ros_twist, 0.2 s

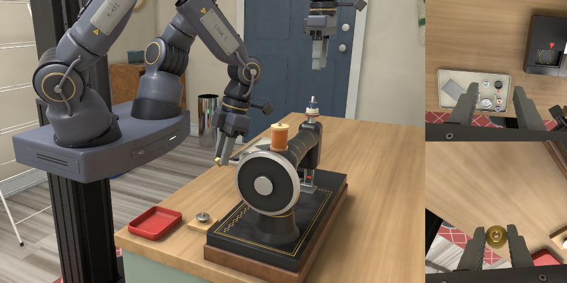R 395 -11 91, -17 -22 -96, 78 -62 0, 26. L 563 218 306, 1 0 -100, 0 -100 0, 42. Base. Camera 814 -787 434, -47 82 -32, 87 49 -1

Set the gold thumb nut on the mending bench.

right_twist: {linear: {x: -0.063, y: 0.028, z: -0.077}, angular: {x: -0.68, y: 0.50, z: 0.34}}
right_gripper: {position: 0.017}
left_twist: {linear: {x: 0.000, y: 0.000, z: 0.000}, angular: {x: 0.00, y: 0.00, z: 0.00}}
left_gripper: {position: 0.042}
cmd_vel: {linear: {x: 0.000, y: 0.000}, angular: {z: 0.00}}
